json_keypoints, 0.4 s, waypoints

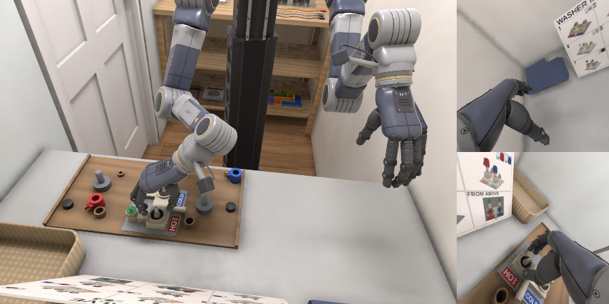R 490 -351 68, -2 -12 -99, 1 -99 12, 41, tips 15 19 125, 25 75 126, 6 75 126, -10 40 62, -22 39 57. L 582 81 256, 1 -1 -100, -100 2 -1, 96, tips 15 12 123, 21 -106 124, 4 -106 125, -13 -107 122, -28 -104 102. Base. Camera 965 -286 657, -73 15 -67, 17 99 4
{"right": {"points": [491.9, -337.1, 187.2, 489.8, -320.6, 64.5, 490.4, -381.2, 71.5], "thumb": [15.4, 19.1, 125.2], "index": [24.7, 74.8, 126.3], "middle": [6.4, 75.4, 126.0], "ring": [-10.2, 40.3, 62.2], "little": [-21.5, 39.1, 57.3]}, "left": {"points": [580.5, 82.7, 376.3, 524.2, 82.2, 255.5, 640.2, 79.6, 257.2], "thumb": [15.0, 12.0, 123.1], "index": [21.1, -105.7, 124.2], "middle": [4.0, -106.2, 125.3], "ring": [-12.6, -106.9, 121.5], "little": [-28.2, -104.4, 102.2]}, "base": [0.0, 0.0, 0.000]}

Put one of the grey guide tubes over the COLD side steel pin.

{"right": {"points": [484.5, -325.3, 205.3, 474.3, -297.6, 81.7, 499.1, -377.1, 90.2], "thumb": [15.4, 7.7, 124.4], "index": [23.6, 86.7, 125.5], "middle": [6.4, 86.1, 125.1], "ring": [-10.2, 40.3, 65.2], "little": [-21.4, 39.2, 59.1]}, "left": {"points": [580.2, 82.6, 376.5, 524.0, 82.2, 255.7, 640.0, 79.5, 257.4]}, "base": [-0.1, -0.1, 0.000]}
